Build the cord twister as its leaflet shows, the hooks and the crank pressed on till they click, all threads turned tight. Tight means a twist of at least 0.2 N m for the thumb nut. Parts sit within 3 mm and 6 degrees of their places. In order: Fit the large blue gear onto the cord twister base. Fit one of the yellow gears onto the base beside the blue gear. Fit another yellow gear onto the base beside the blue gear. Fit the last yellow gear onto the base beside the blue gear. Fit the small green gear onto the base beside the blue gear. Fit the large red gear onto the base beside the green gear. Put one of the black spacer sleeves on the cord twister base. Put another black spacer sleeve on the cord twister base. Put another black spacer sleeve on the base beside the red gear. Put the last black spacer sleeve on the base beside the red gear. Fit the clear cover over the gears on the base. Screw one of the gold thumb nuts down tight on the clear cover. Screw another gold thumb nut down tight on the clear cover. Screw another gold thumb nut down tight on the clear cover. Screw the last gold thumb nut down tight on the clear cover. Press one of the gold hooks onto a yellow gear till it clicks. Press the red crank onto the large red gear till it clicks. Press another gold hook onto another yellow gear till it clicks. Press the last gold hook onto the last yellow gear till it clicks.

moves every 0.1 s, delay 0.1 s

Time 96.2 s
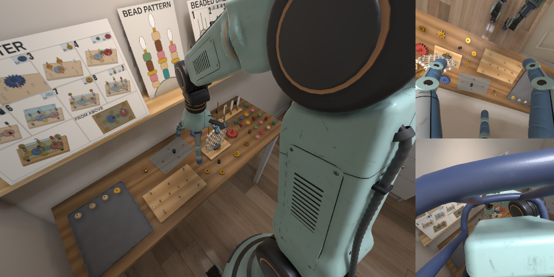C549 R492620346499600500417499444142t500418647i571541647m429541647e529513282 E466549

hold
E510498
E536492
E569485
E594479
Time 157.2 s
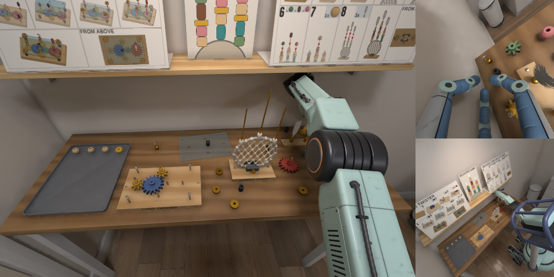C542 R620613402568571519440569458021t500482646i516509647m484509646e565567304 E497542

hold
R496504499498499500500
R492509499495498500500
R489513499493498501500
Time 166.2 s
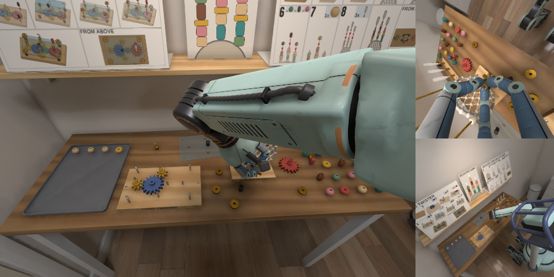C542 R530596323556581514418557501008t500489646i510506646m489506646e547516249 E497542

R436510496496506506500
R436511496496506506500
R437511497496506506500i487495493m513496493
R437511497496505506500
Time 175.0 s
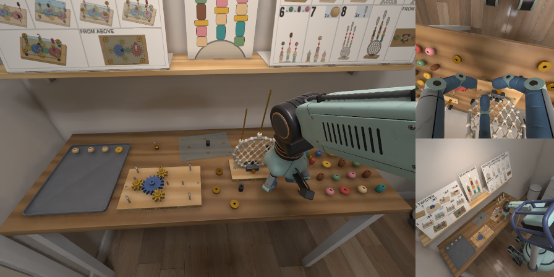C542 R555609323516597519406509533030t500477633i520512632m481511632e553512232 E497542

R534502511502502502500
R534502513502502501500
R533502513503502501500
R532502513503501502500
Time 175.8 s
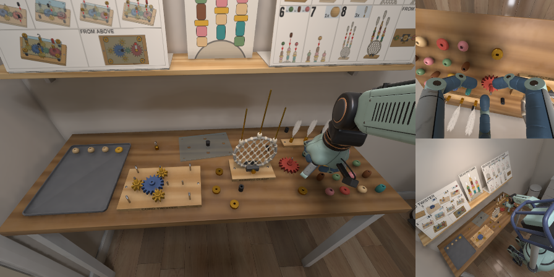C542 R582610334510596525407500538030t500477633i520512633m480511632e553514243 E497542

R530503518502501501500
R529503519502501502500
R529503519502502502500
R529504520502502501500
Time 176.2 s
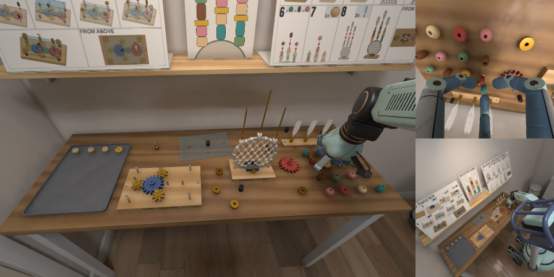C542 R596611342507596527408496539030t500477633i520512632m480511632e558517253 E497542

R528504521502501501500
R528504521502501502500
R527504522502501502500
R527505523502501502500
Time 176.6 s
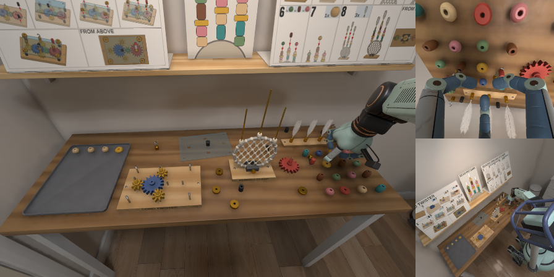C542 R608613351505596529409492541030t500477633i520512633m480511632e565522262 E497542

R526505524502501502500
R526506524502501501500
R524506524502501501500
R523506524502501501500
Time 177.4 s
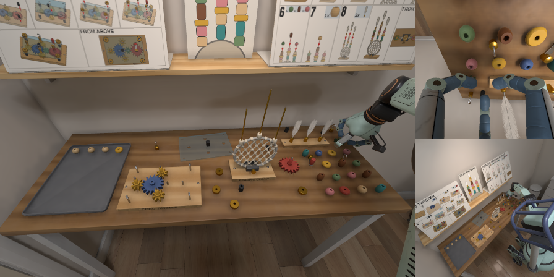C542 R629617372500595532411486542030t500477633i520512632m480511632e582541282 E497542

R517506520501500501500
R511504514501501501500
R507502509
R504501505501500500500
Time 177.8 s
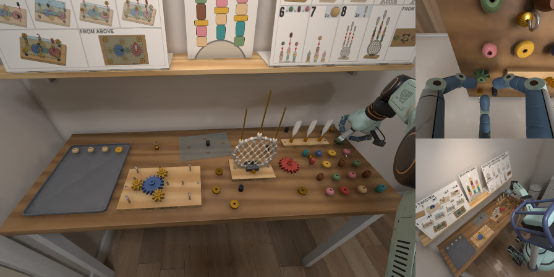C542 R637620381498594533411484542030t500477633i520512632m480511632e590553288 E497542

hold
R501500501
hold
hold
hold
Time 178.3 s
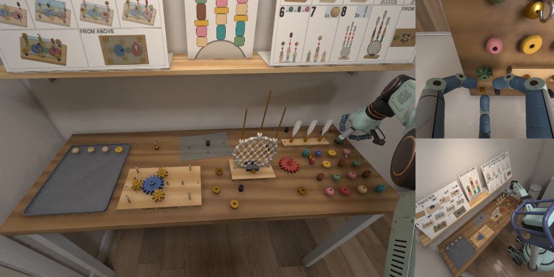C542 R638620383498594534411483542030t500477633i520512632m480511632e591555289 E497542

R500502502499500500500
R500505503497500500500
R500509504495500500500
R500511505494500500500
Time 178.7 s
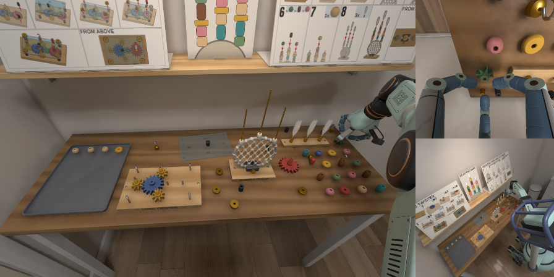C542 R638621383499595531411485543030t500477633i520512632m480511632e592557291 E497542

R500512505494500500500
R501512503494500500500
R501508500496500500500
R500506500497500500500
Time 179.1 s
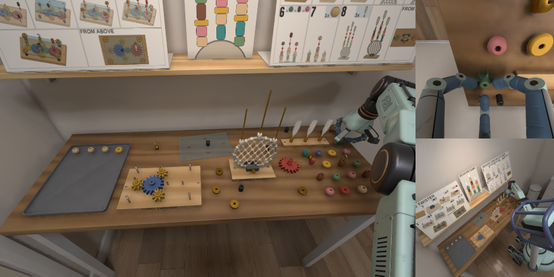C542 R638627384498598522411489544030t500477633i520512632m480511632e595571296 E497542

hold
hold
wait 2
Rt500505499i496498500m504498500
hold
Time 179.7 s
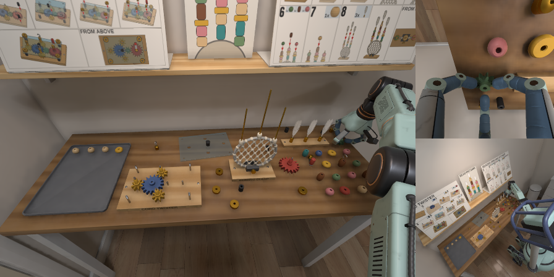C542 R638627385498598521411489544030t500477633i520512632m480511632e596573297 E497542

Rt500505500m504497500
Rt500503500i496497500m504497500
Rt500503500m504497500
Rt500504500i496498500m504498500
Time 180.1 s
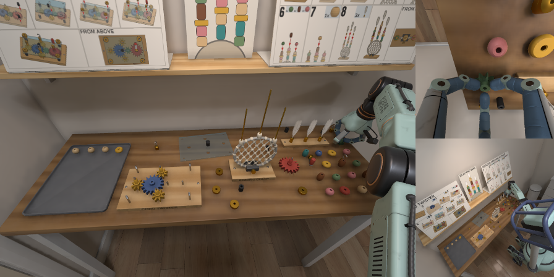C542 R638627385498598521411489544018t500483633i515509632m485508633e596573297 E497542

Rt500504500i496498500m505498500
Rt500499500i499500500m501500500
Rt500501498i497498497m503498497
Rt500503497i494496495m506496495
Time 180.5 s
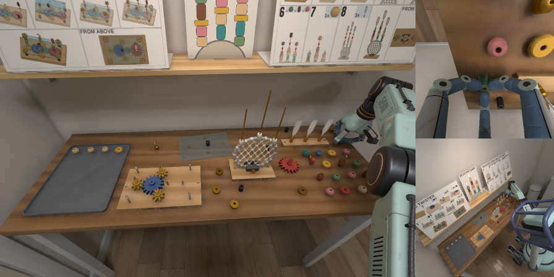C542 R638627385498598521411489544014t500484633i513508633m488507633e596573297 E497542

Rt500506496i493495494m508495494
Ri493496496
R500498500501500500500m506496496
R500495500503500500500
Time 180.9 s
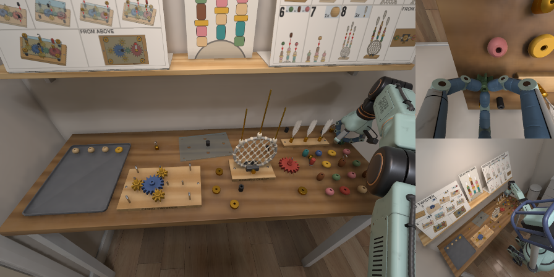C542 R638627385498598521411489544012t500485632i513507632m489507632e596573297 E497542

R500492499504500500500
R500489499506500500500
R500489499506500500500
R500493499504500500500
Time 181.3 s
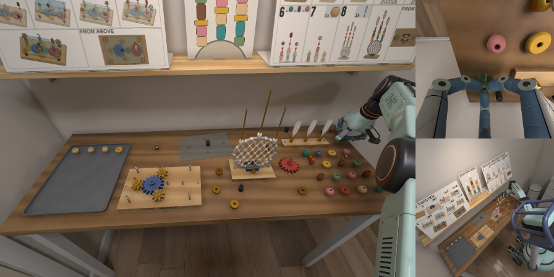C542 R638623385498596528411486543012t500485632i512507632m489506632e594565294 E497542

R500497500
R500498500
hold
hold
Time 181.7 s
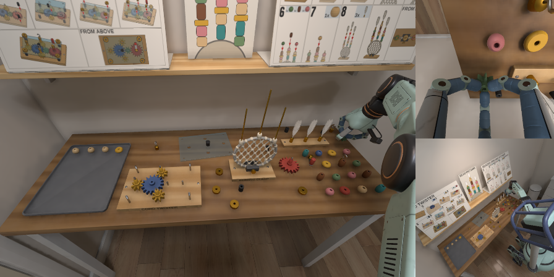C542 R638622385498595530411485543012t500485632i512507632m489506632e593561292 E497542

hold
R498499497501499500500
R494497492501498500500
R488494485500497500500
R483492479500495500500
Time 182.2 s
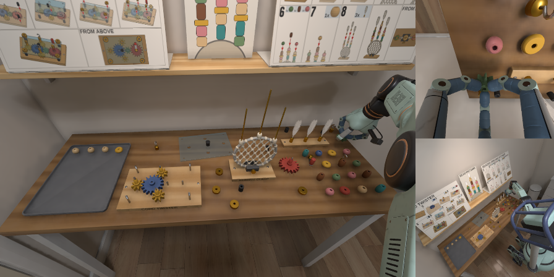C542 R637621383498595531410484541012t500485632i512507632m489506632e591557291 E497542

R479490474500493500500
R477490472500493500500
R478491475499493500500
R480493478499494500500
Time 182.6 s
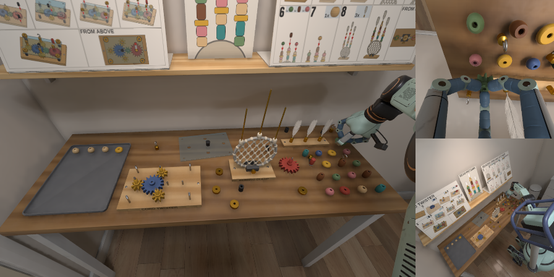C542 R628618373495595532407484533012t500485632i512507632m489506632e584542282 E497542

R479493479499493500500
R476493477499492500500i494495495m505495496
R469492471500491500500
R462491467500489499500
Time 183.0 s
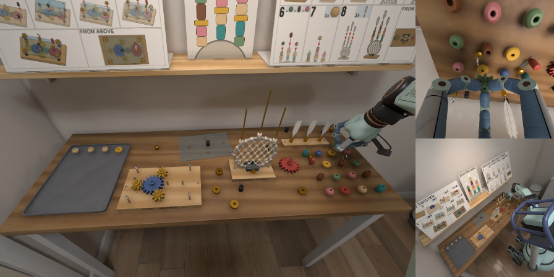C542 R617614361492595531404485522012t500485632i513507632m489506632e574529271 E497542

R455491465499487499500
R451493465499486499500
R449495466499485499500
R446496468499485498500
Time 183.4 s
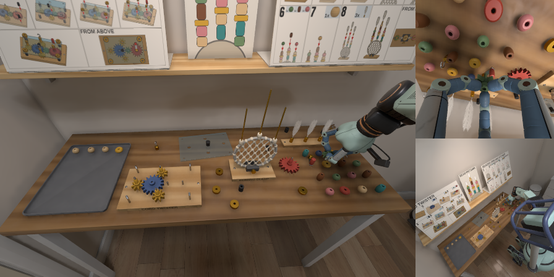C542 R600611348489595530401487506012t500485632i513507632m489506632e564521260 E497542

R446497472498485498500
R445498475498485499500
R450499480499487499500
R454499484499488499500
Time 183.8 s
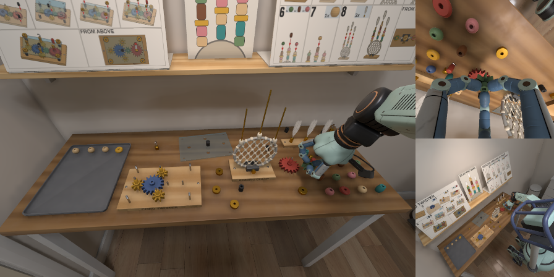C542 R576610335486596526402490483012t500485632i513507632m489506632e554515246 E497542

R454499488498489500500
R451499489498489500500
R446499490499488499500
R441499492499487499500
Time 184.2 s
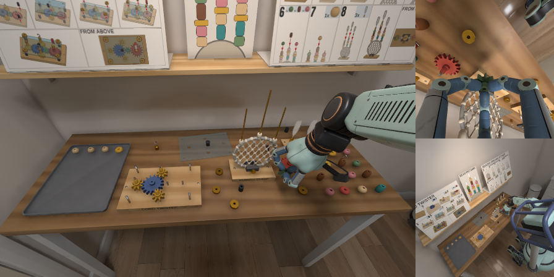C542 R555610328484596522406492467012t500485632i512507632m489506632e552513237 E497542

R438500495498486500500
R436500498497486500500
R436500500497487500500
R436501501498488501500
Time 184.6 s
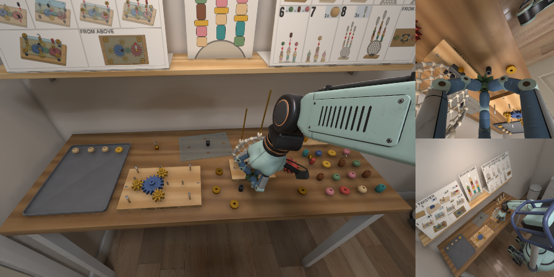C542 R526610325483597515415493447012t500485632i512507632m489506632e553513240 E497542

R437501503498488501500
R438502504498488501500
R437503505498487501500i494495495m504495497
R438504505498487501500
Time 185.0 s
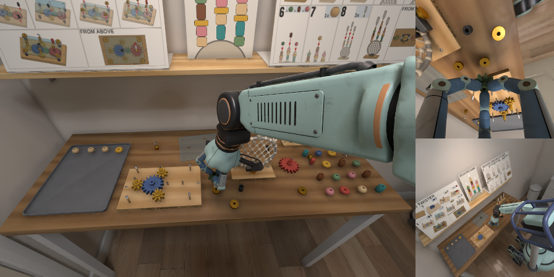C542 R502610326481598510425492435012t500485632i512507632m489506632e549516248 E497542

R439506506497488502500
R445508506498490502500
R458511505499492502500
R471512504499495501500
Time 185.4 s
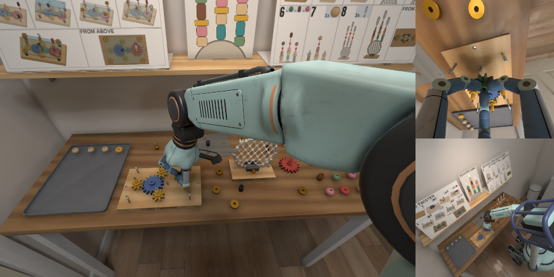C542 R477612327480598503437489423012t500485632i512507632m488506632e539522261 E497542

R485509503499497501500
R495506501
hold
R500502500
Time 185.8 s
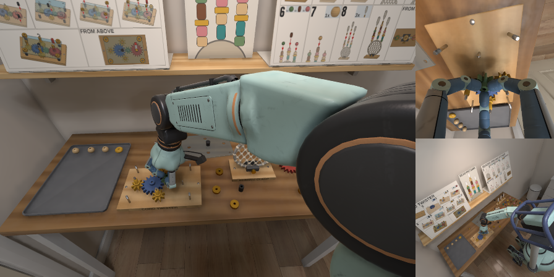C542 R469616328479598500442488420012t500485632i512507632m488506632e534526265 E497542

hold
hold
hold
R500502501502500502500
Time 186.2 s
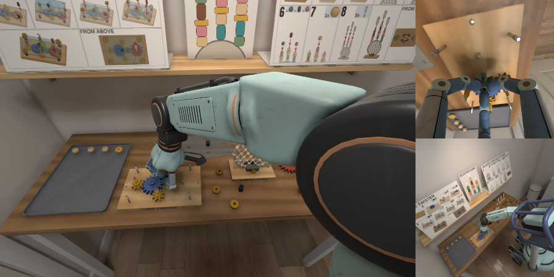C542 R469617328478598500442487420012t500485632i512507632m488506632e534526265 E497542

R499505501503501504500
R500507500
R500508500
R500510500
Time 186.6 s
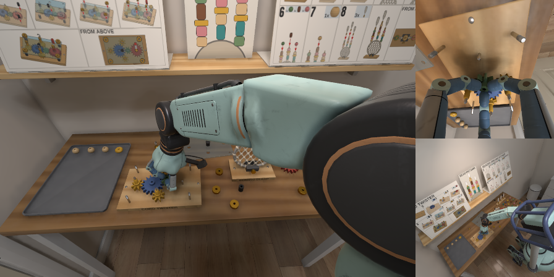C542 R469619329475597503441487420012t500485632i512507632m488506632e534525265 E497542

R500511500
R500509500
R500506500
hold
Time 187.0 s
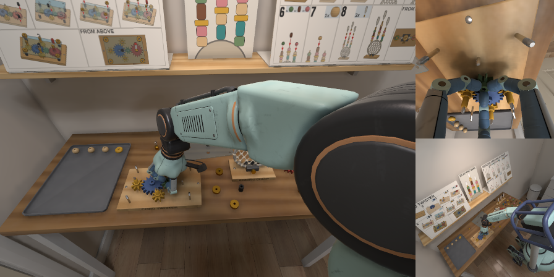C542 R468623329475597503441487420012t500485632i512506631m488505632e534526266 E497542

R500501500t500506495i495495496
R500501500
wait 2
R501501500500499500500t500503498i498497498m503498498
Rt500500501i499500500m501500500
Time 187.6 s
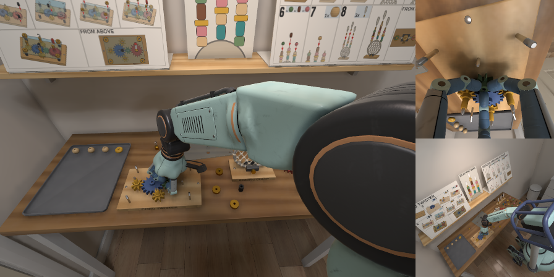C542 R468623329475597503441487420012t500485632i512506631m488505632e533526266 E497542

R500500500500500500500t500498500i502501500m498501500
Rt500495500i504502500m496502500
Rt500492500i507504500m492505500
Rt500494500i506504501m493505500
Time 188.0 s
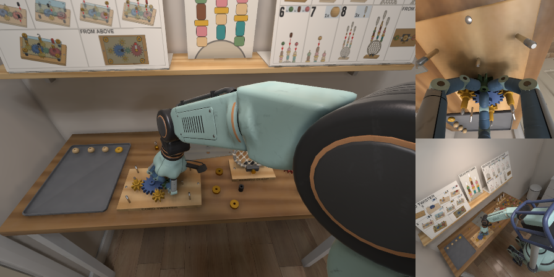C542 R468623329475597503442487420018t500481632i515508631m485507632e533526266 E497542

Rm496504500
hold
hold
hold
R500496500
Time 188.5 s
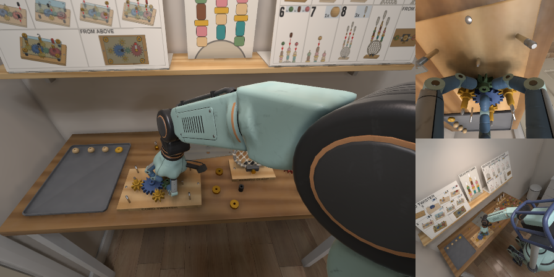C542 R468623329475597503442487420030t500476632i519511632m480511632e533526266 E497542

R500489500
R507481499500501500500
R518474498500502499500
R532476496499503499500
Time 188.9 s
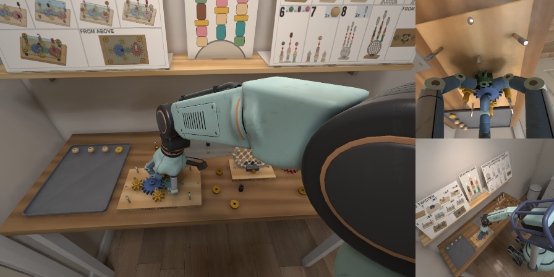C542 R470619329475597503441488420030t500476632i519511632m480512632e535525264 E497542

R546484494499504498500
R556491493499505498500
R560495492500505497500
R560498493500505497500
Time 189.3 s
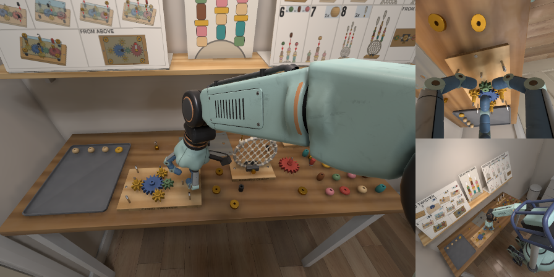C542 R488611326477597504437488424030t500476632i519511632m480512632e545519255 E497542

R558499494499505497500
R558500496499505497500
R558501498499504497500
R560502500499504497500
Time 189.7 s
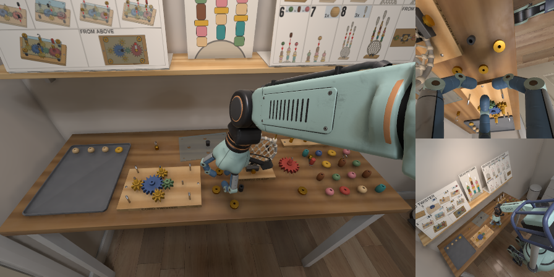C542 R514611324480598505431490429030t500476632i519511632m480512632e552515245 E497542

R561502502499504497500
R562502504500504496500
R562502506500504496500
R561502509499504496500
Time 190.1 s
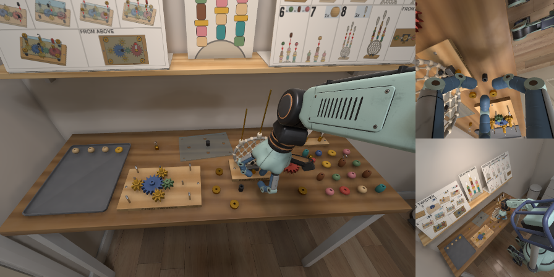C542 R540611324483598506426491433030t500476632i519511632m480512632e553514242 E497542

R557503513498504496500
R548503515498504496500
R534502514499503497500
R521501511500502497500
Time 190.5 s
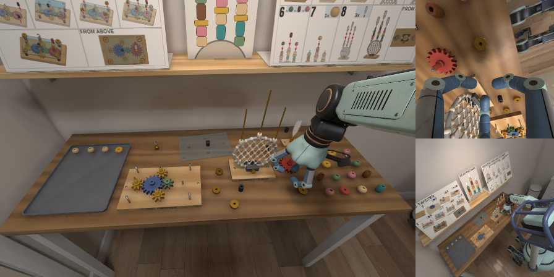C542 R563612329487599505422493438030t500476632i519511632m480512632e554516248 E497542

R511501507500502498500
R504501504
R502501502
R501500501500500499500
